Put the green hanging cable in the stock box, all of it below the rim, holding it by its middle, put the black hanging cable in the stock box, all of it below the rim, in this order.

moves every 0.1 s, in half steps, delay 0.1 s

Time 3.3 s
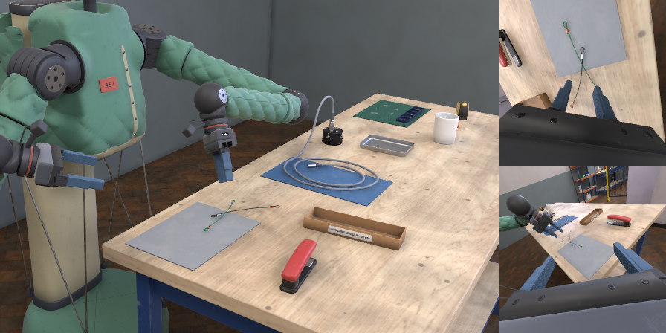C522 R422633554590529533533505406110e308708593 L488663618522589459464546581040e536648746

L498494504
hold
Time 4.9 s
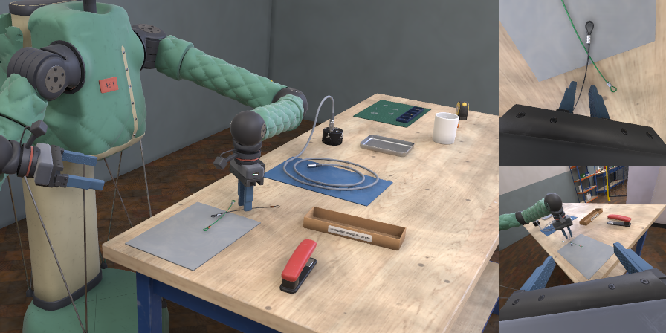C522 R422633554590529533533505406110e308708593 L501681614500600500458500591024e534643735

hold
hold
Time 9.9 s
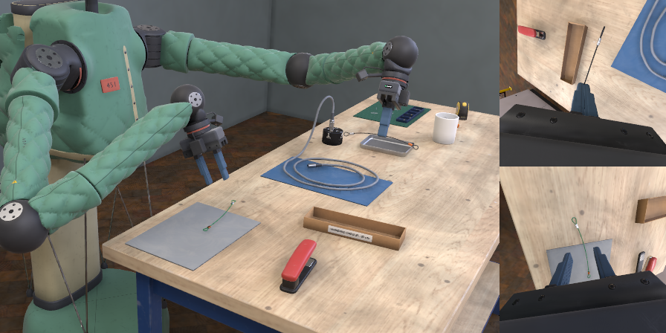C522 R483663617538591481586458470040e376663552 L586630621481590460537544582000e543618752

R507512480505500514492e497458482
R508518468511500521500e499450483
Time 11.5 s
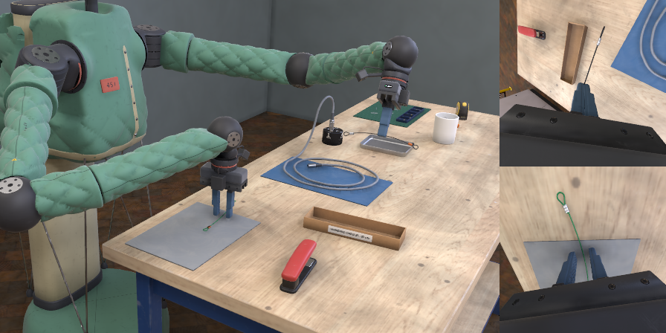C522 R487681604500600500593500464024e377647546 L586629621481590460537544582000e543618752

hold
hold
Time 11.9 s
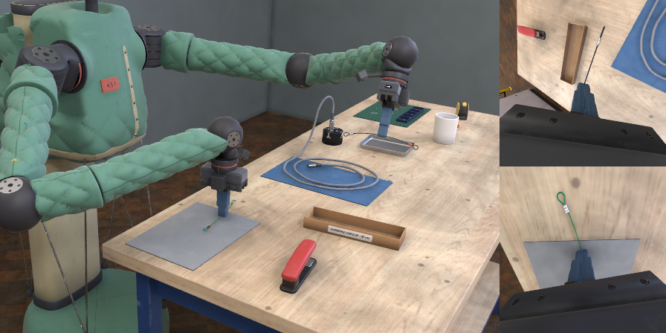C522 R487681604500600500593500464000e377647546 L586630621481590460537544582000e543618752

R511468501
R533446497499496498500
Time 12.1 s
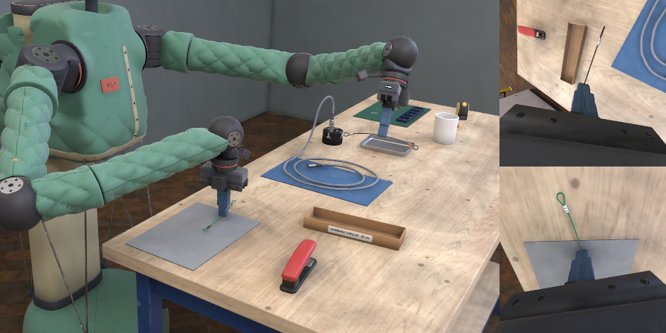C522 R487680604500600500593500464000e377647546 L586630621481590460537544582000e543618752

R555436493500488497500e555476506
R570442489502476493500e558456503 L499496506
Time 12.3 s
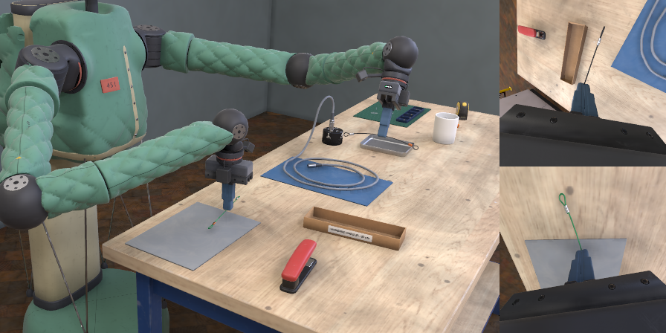C522 R491674603500600500594499466000e381645546 L586630621481590460537544582000e543618752

R574452488504468489500e550458502
R571464488505464486500
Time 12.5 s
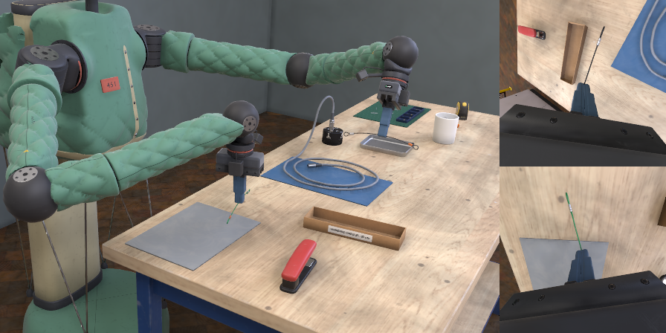C522 R497670602502600501596498472000e386641546 L586630621481590460537544582000e543617752

R570472489505462486500
R567476489503460488500 L497496502
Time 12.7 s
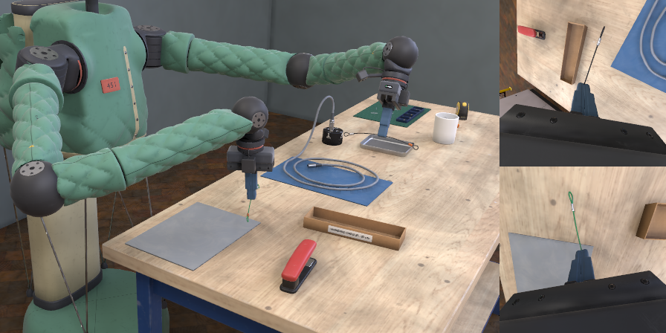C522 R506666601507600504599493488000e390637547 L586630621481590460537544582000e543618752

R563478490504462489500
R561482491504462489500
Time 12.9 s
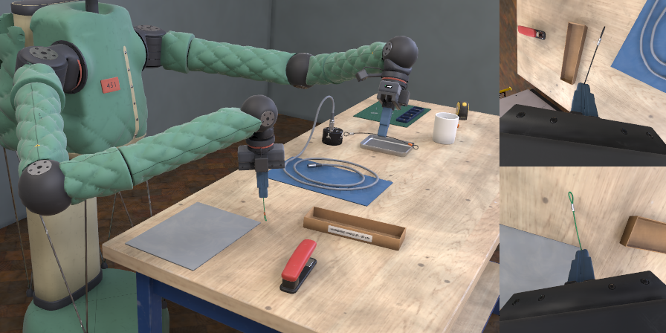C522 R512664599510599506600490499000e393637548 L586630621481590460537544582000e543618752

R560484492505462486500
R560486492505462486500
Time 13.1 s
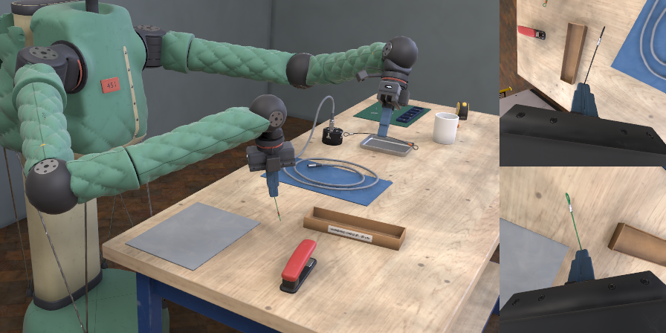C522 R520662598513599510598486516000e397636549 L586630621481590460537544582000e543618752

R558488491505462486500
R560490492505462486500
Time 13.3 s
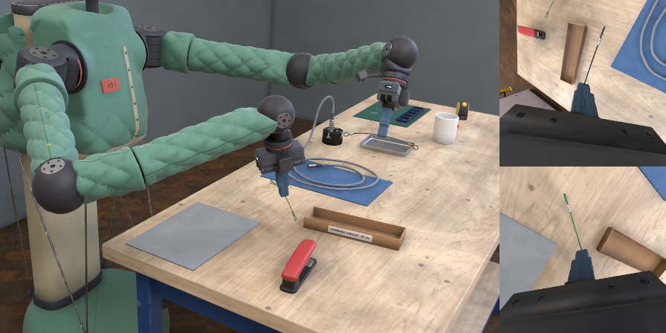C522 R526661597516598514594481529000e400637550 L586630621481590460537544582000e543618752

R558492491503462488500
R558492491503462488500
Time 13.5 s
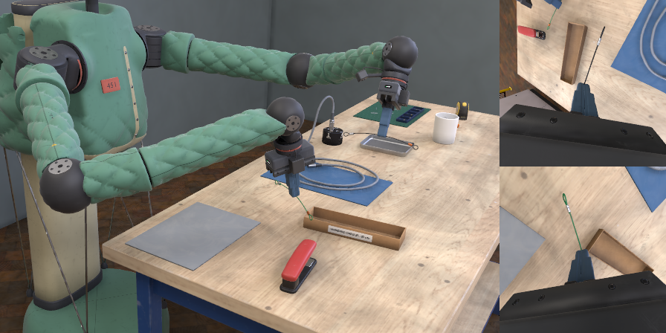C522 R532661596518597518588476541000e403637551 L586630621481590460537544582000e543618752

R561492491503462488500
R561496491504462489500
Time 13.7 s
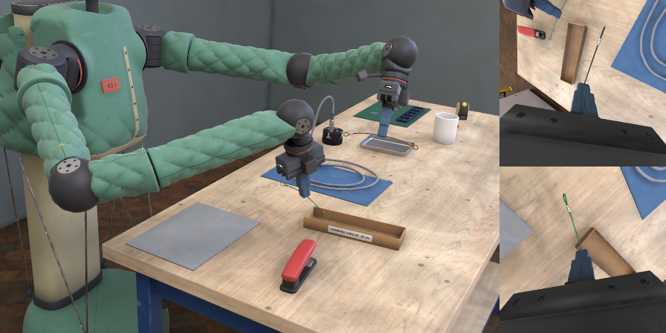C522 R538660594519596522581472552000e407637553 L586630621481590460537544582000e543618752

R564498491506462488500
R567500492505462486500 L500496503
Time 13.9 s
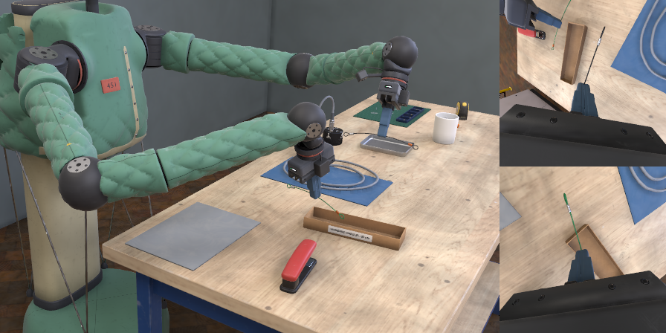C522 R545660593519595526571468562000e412637555 L586630621481590460537544582000e543618752

R570502489503462488500
R568506491503464488500
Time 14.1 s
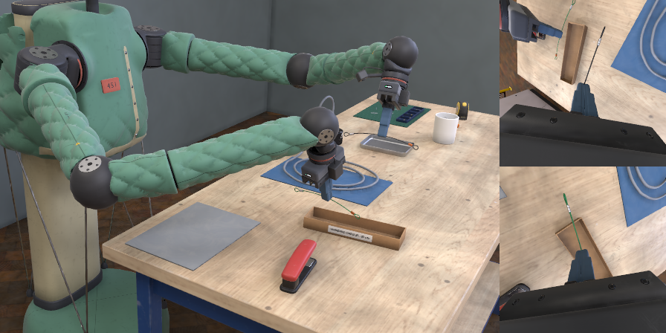C522 R550660592520593530563464569000e417637558 L586630621481590460537544582000e543618752

R568510491504468489500
R556510490503474490500
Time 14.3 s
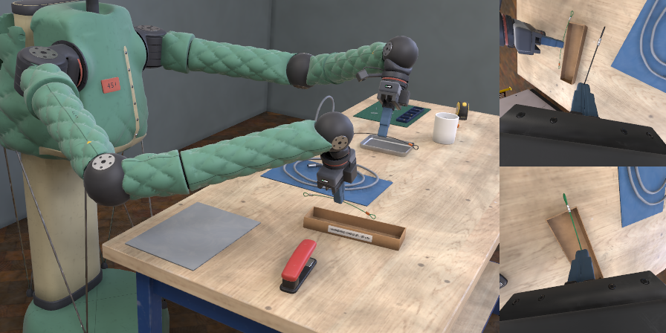C522 R560662590519592535549460577000e423637562 L586630621481590460537544582000e543618752

R544508494501482494500
R525504496499490496500
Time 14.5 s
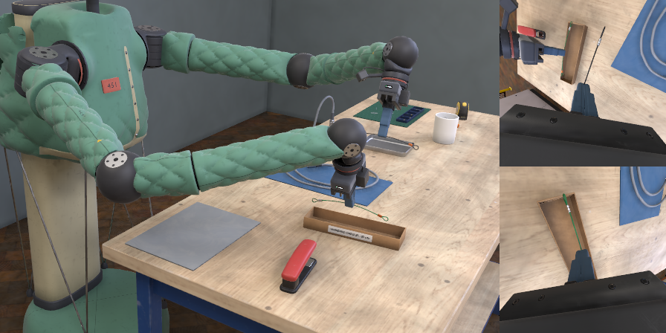C522 R565663589518591538541458581000e429637566 L586630621481590460537544582000e543618752

R511500501 L497496502
hold
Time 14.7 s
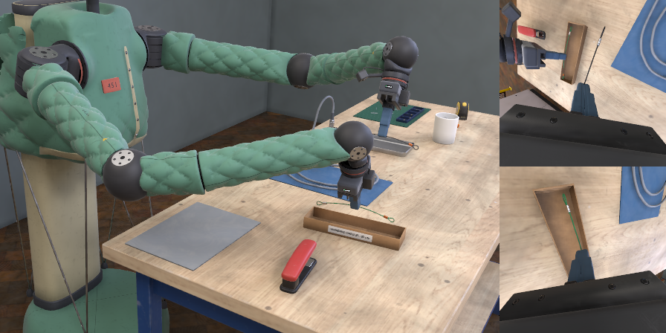C522 R568664589518591538538458582000e432636568 L586630621481590460537544582000e543618752

hold
hold
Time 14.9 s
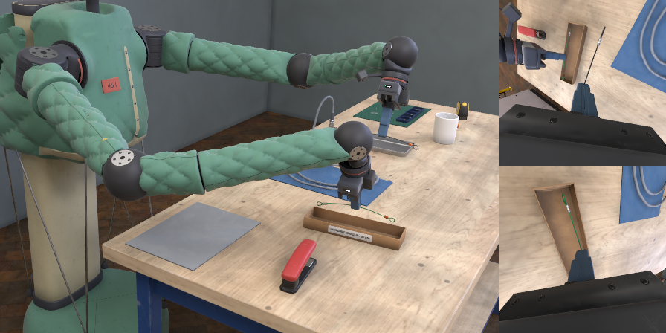C522 R568664589518591538538458582000e432636568 L586630621481590460537544582000e543618752

R500516503
R500536503
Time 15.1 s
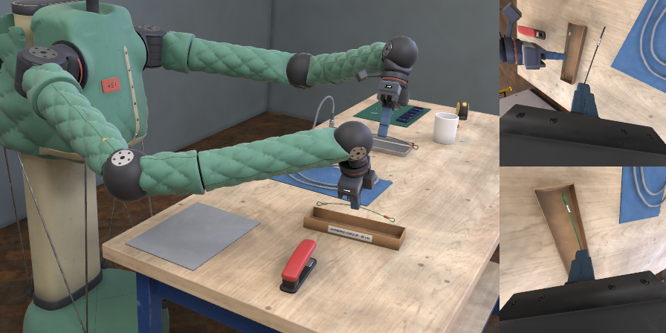C522 R568664589518591538538458582000e432636568 L586630621481590460537544582000e543618752

R501550504
R501552504502500499500
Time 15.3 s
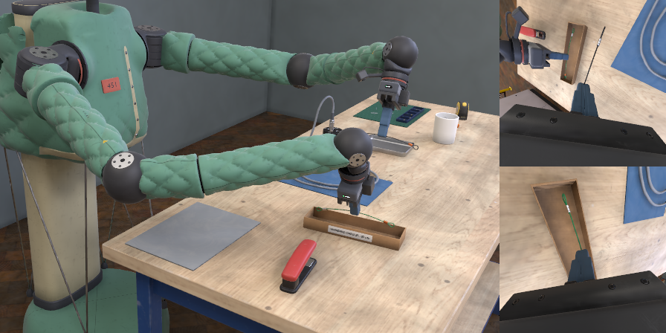C522 R568669589518591538538458582000e432638568 L586630621481590460537544582000e543618752

R499544506
R499532506500500500512
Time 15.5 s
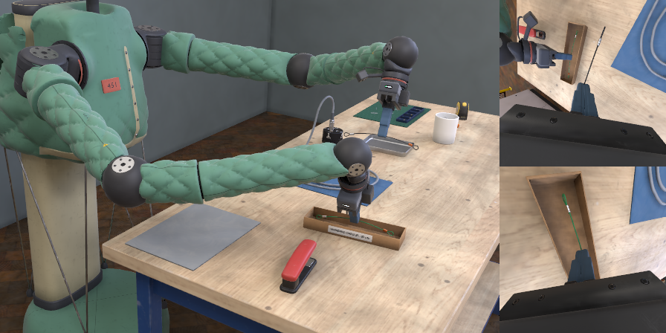C522 R568675589518590539538457582000e432641569 L586630621481590460537544582000e543618752

R501512504
hold
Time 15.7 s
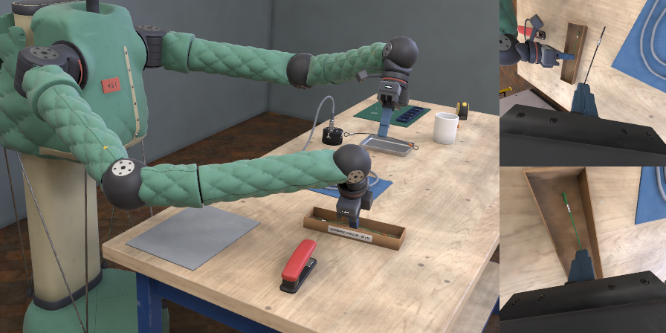C522 R568677590518590539538457582000e432643569 L586630621481590460537544582000e543618752

hold
hold
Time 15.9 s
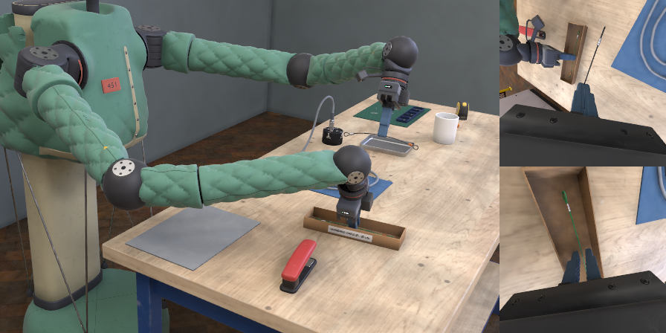C522 R569678590518590539538457582012e432643569 L586630621481590460537544582000e543618752

hold
hold
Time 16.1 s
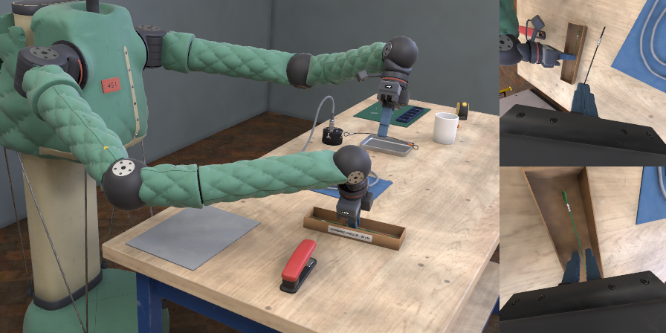C522 R569678590518590539538457582012e432643569 L586630621481590460537544582000e543618752

R493478498
R487456490
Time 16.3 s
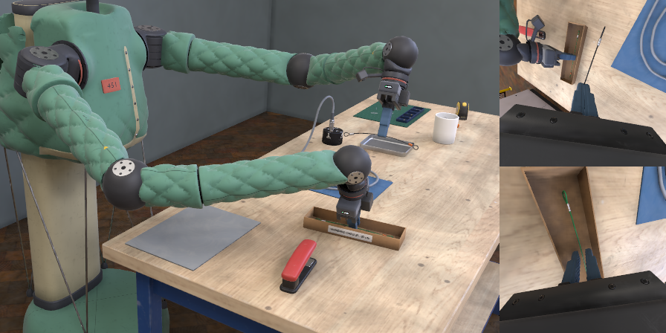C522 R569678590518590539538457582012e432643569 L586630621481590460537544582000e543618752

R475432477
R463422468500500500533 L496498501
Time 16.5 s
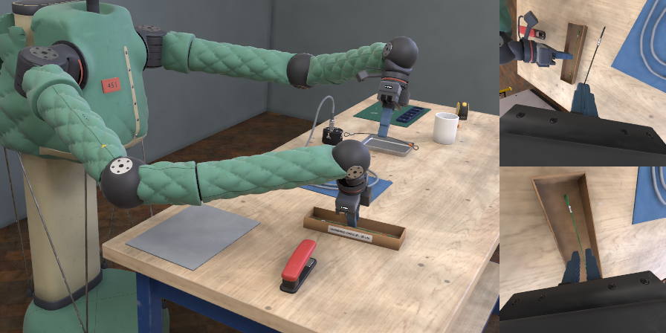C522 R567673588518590539538457582012e431641568 L586630621481590460537544582000e543618752

R450418458 L489506486
R441422452500500500540 L479520469
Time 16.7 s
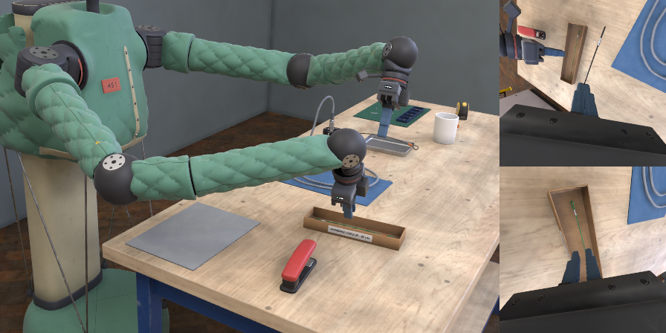C522 R563665584518590538538457582012e428638565 L586630621481590460537544582000e543618752

R433430448500500500540 L467536447
R430436448501500502540 L463548435
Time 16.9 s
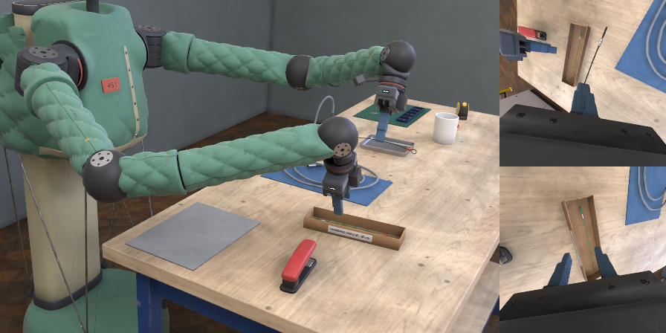C522 R556657579519590538538457582054e423635561 L583633616481590460537544582000e543619750

R427440445501500502540 L458558426499502498500
R427444447500500500527 L457562427
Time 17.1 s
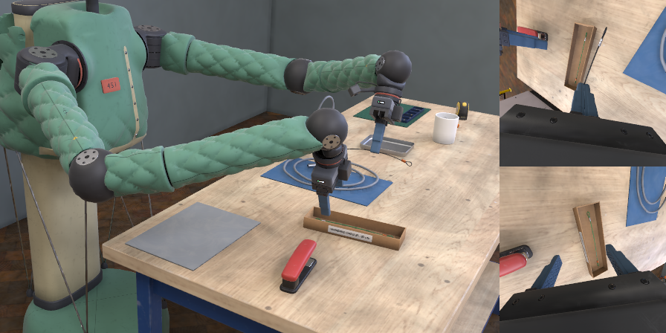C522 R549651573518590539539457582093e417633557 L579638609481590460537544582000e541621745

R432452454 L457566430
R438458459 L459570433
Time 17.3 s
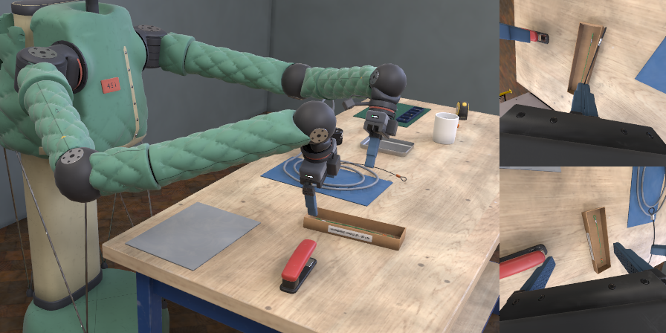C522 R542646567519590538539457582110e411631553 L575646601481590460538544581000e539623740

R454468470501498502500 L467570444
R467478477 L472566456
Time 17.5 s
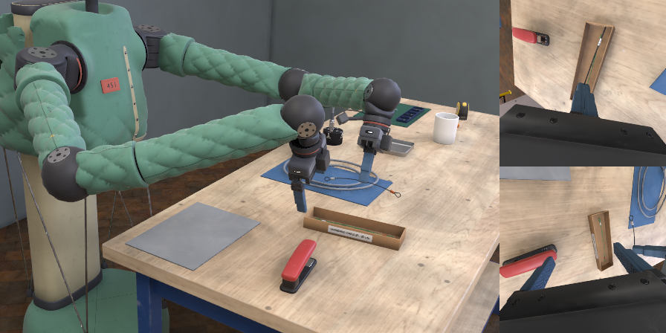C522 R536642563519590538538457582110e405629551 L571653594481590460538544581000e537626734

R484488492 L484552472
R493492500 L488538484499500498500
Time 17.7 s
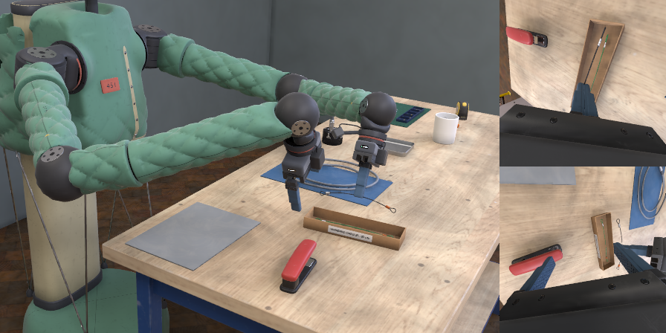C522 R533641561518590539538457582110e403629549 L569660589481590460538544581000e535630730

L495518496
R498496504
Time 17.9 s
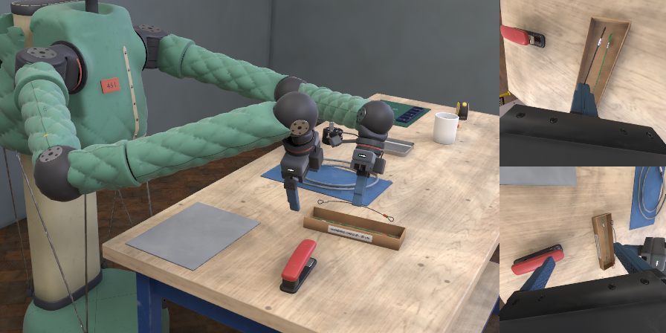C522 R533641561518590539538457582110e402628549 L568664588481590460538544581000e534632729

hold
R498496501
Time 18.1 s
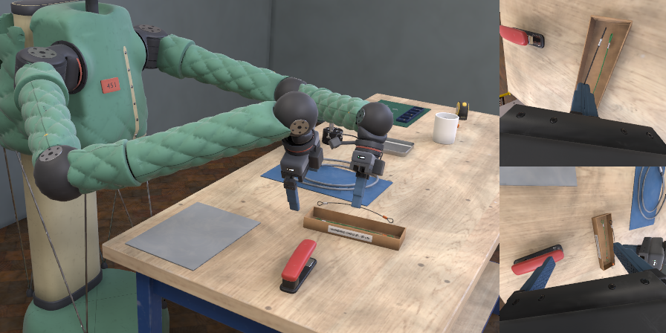C522 R533641561518590539538457582110e402628549 L568664588481590460538544581000e534632729

L498496501
hold
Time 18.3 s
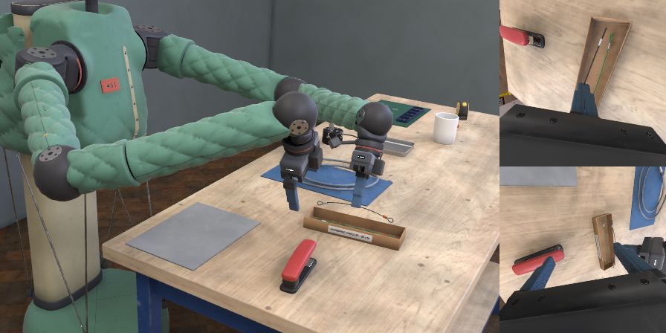C522 R533641560518590539538457582110e402628549 L568664588481590460538544581000e534632729

hold
R501496504 L500496503
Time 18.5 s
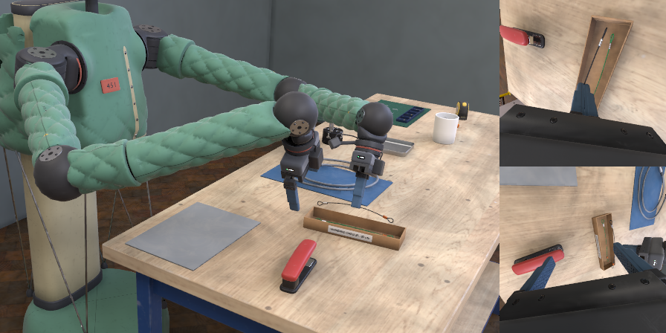C522 R533641560518590539538457582110e402628549 L568664588481590460538544581000e534632728

hold
L500496503
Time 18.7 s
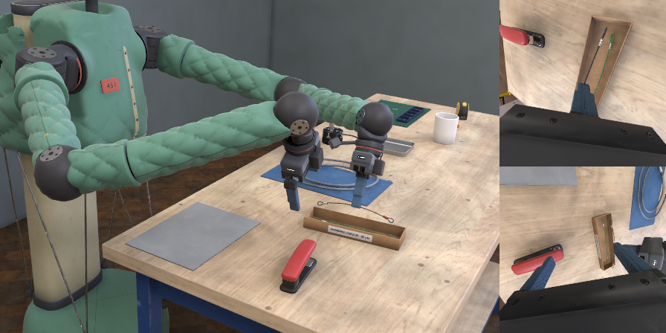C522 R533641561518590539538457582110e402628549 L568664588481590460538544581000e534632728

hold
hold
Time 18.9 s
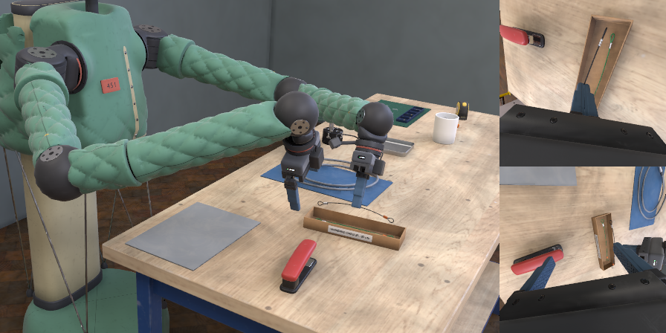C522 R533641561518590539538457582110e402628549 L568664588481590460538544581000e534632728

hold
hold
